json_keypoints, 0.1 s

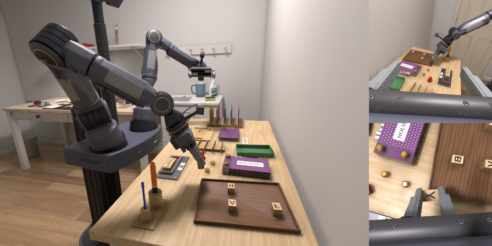R 522 -232 866, 46 22 -86, 44 -90 1, 27. L 387 227 1102, 36 -92 -16, -93 -38 4, 110. Base. Camera 719 -820 1172, -37 88 -28, 93 38 -4
{"right": {"points": [467.7, -257.8, 969.4, 511.8, -210.4, 865.6, 532.8, -252.6, 866.0]}, "left": {"points": [343.1, 337.1, 1121.2, 326.8, 202.7, 1104.6, 447.1, 251.5, 1099.4]}, "base": [0.0, 0.0, 0.000]}

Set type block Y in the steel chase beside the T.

{"right": {"points": [451.0, -247.3, 969.1, 481.3, -190.4, 865.7, 510.3, -222.6, 865.5]}, "left": {"points": [343.2, 336.9, 1121.2, 326.9, 202.4, 1104.5, 447.3, 251.3, 1099.4]}, "base": [0.1, 0.1, 0.000]}
